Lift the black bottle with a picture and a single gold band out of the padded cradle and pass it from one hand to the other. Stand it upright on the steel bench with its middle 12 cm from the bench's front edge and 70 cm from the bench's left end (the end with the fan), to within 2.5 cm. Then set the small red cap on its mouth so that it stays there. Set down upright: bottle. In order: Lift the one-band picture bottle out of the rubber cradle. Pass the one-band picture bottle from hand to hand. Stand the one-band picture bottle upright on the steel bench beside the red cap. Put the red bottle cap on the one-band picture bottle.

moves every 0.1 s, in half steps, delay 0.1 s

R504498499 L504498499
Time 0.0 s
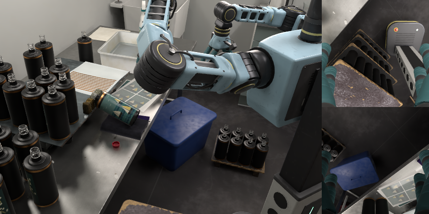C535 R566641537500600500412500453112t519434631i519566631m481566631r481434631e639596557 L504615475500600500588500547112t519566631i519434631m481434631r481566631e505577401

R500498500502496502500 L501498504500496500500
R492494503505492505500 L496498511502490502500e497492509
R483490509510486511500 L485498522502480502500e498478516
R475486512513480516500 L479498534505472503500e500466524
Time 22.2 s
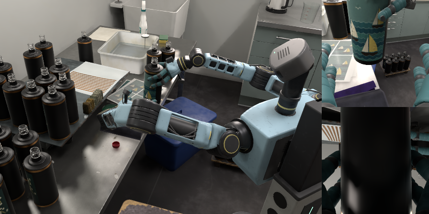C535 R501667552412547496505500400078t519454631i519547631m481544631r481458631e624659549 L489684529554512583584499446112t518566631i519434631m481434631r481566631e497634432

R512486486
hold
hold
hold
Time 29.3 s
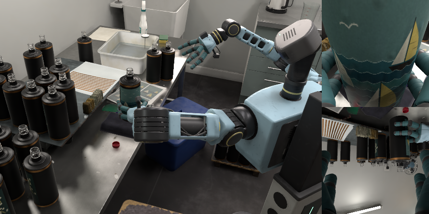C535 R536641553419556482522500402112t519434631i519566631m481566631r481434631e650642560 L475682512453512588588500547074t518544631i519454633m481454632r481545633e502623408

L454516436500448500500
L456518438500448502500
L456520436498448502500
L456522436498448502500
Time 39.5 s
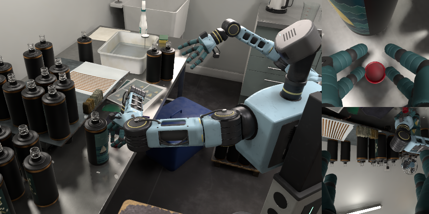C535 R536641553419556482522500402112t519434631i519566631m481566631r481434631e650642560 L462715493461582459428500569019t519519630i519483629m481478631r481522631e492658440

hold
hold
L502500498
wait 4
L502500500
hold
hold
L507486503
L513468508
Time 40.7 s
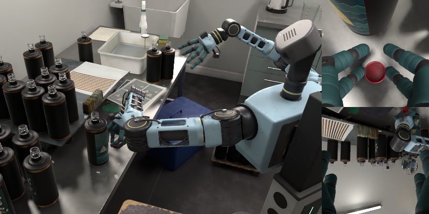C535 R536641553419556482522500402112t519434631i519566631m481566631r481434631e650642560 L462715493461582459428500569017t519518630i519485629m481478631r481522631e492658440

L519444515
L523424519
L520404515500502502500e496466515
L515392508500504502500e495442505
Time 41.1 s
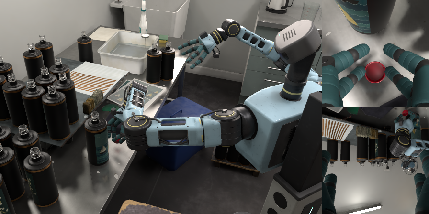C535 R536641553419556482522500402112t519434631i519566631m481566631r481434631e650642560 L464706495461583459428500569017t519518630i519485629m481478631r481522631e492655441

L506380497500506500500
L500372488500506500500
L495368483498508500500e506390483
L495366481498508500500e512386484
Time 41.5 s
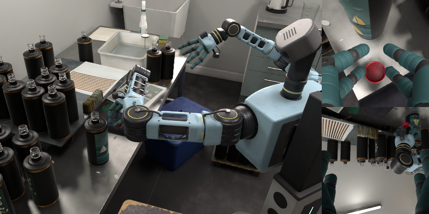C535 R536641553419556482522500402112t519434631i519566631m481566631r481434631e650642560 L465687495459583462431499572017t519518630i519485629m481478631r481522631e491642439

L493364479498508500500e520390483
L493364479500506500500e524402482
L488376474500508500500e525416480
L481392466500508500500e522436474
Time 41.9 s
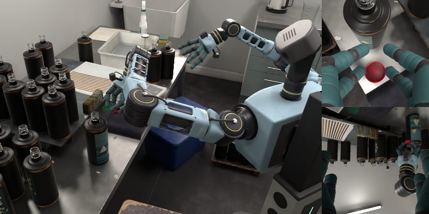C535 R536641553419556482522500402112t519434631i519566631m481566631r481434631e650642560 L464665492457582463434500575017t519518630i519485629m481478631r481522631e495625436

L467422452500510500500e515466463
L453452440500508500500
L441480430498510502500
L438494426498508502500
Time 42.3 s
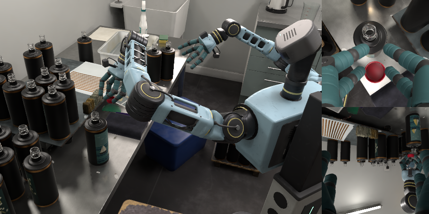C535 R536641553419556482522500402112t519434631i519566631m481566631r481434631e650642560 L457652484456583466438500579017t519518630i519485629m481478631r481522631e496622428

L446502435498508502500
L458502448498506502500
L475502469
hold
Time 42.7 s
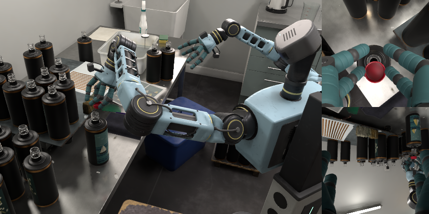C535 R536641553419556482522500402112t519434631i519566631m481566631r481434631e650642560 L448653474454583468442500581017t519518630i519485629m481478631r481522631e496628421

L499498496
L504498497
L504498497500500500500
hold
hold
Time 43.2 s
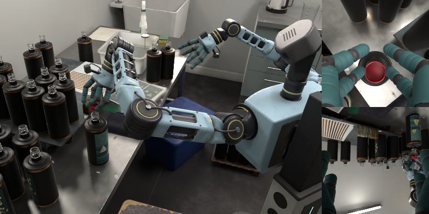C535 R536641553419556482522500402112t519434631i519566631m481566631r481434631e650642560 L447653473454582467442500582017t519518630i519485629m481478631r481522631e496629421

L502506500
L502514500
L502524500
L502526500
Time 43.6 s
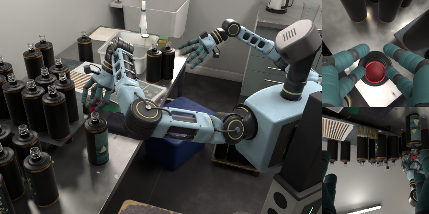C535 R536641553419556482522500402112t519434631i519566631m481566631r481434631e650642560 L447654473454582467442500582017t519518630i519485629m481478631r481522631e495629421

L502522500e496516501
L502514500e496516501
hold
hold
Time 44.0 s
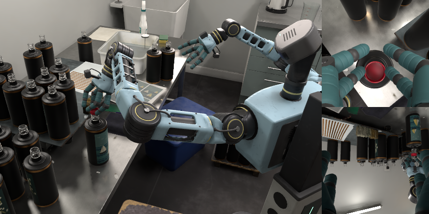C535 R536641553419556482522500402112t519434631i519566631m481566631r481434631e650642560 L447658473454582467442500582017t519518630i519485629m481478631r481522631e495632420

hold
hold
Lt500501500i500499501m500505499r500495499
Lt500506500i500493501m500500499r500501499
Lt500511501i500487502m500493500r500507500
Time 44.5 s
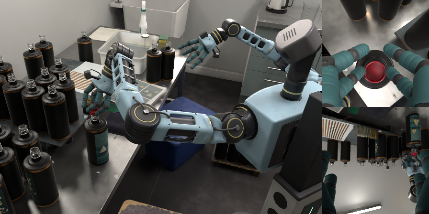C535 R536641553419556482522500402112t519434631i519566631m481566631r481434631e650642560 L447658473454582467442500582020t519519630i519483630m481477631r481522631e495632420

Lt500512501i500486501m500491500r500509500
hold
hold
Lt500501500
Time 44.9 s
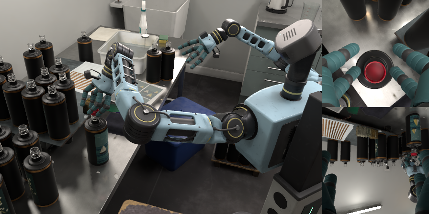C535 R536641553419556482522500402112t519434631i519566631m481566631r481434631e650642560 L447658473454582467442500582045t519531631i519470631m481469631r481531631e495632420

hold
L504492497t500510500i500489500m500490500r500510500
L504484499
L509466503e503480508
L518448509r500504500e508458513
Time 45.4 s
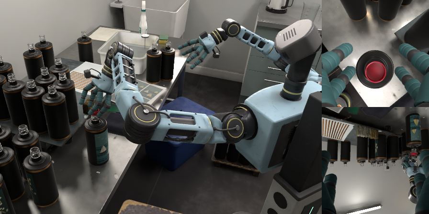C535 R536641553419556482522500402112t519434631i519566631m481566631r481434631e650642560 L447656473454582467442500582064t519540631i519460631m481461631r481539631e495631421

L531430518e515436518
L545418528e524416525
L551420533e527416528
L547430531e529426528
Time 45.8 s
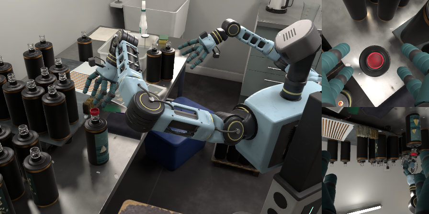C535 R536641553419556482522500402112t519434631i519566631m481566631r481434631e650642560 L453644477453582467442500582066t519541631i519459631m481459631r481541631e498620424

L536452523e521448521
L520472511
hold
L504496499
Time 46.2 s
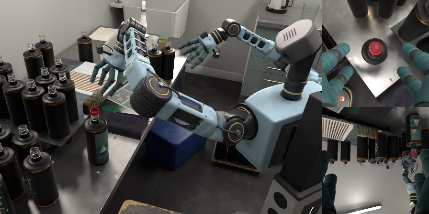C535 R536641553419556482522500402112t519434631i519566631m481566631r481434631e650642560 L457638480454582467442500582066t519541631i519459631m481459631r481541631e501613426

hold
hold
hold
hold
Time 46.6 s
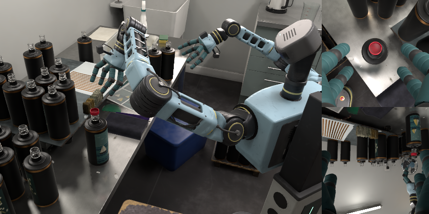C535 R536641553419556482522500402112t519434631i519566631m481566631r481434631e650642560 L457638480454582467442500582066t519541631i519459631m481459631r481541631e501613426

hold
hold
hold
hold
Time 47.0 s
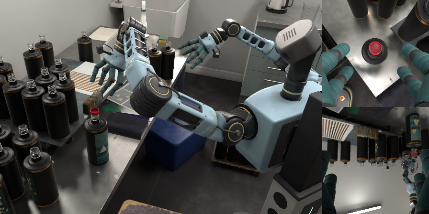C535 R536641553419556482522500402112t519434631i519566631m481566631r481434631e650642560 L457638480454582467442500582066t519541631i519459631m481459631r481541631e501613426

done
